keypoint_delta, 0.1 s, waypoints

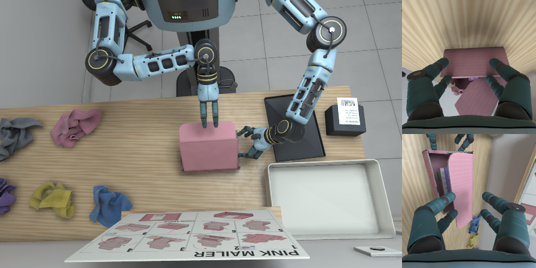R -34 747 264, 1 76 -65, 3 -65 -76, 45, tips 19 -31 131, 19 30 131, -19 30 131, -19 -30 131. L 92 917 211, -59 81 -2, -1 -3 -100, 70, tips 19 43 131, 19 -43 131, -19 -42 131, -19 42 131. Base. Camera 1793, -8 96 27, 100 9 0

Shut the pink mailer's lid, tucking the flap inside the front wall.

R501479452500521563502544537t500500500i500501500m500500499r500499499 L496508500503505502504501511t500500500i500500499m500502500r500487500 B501500500
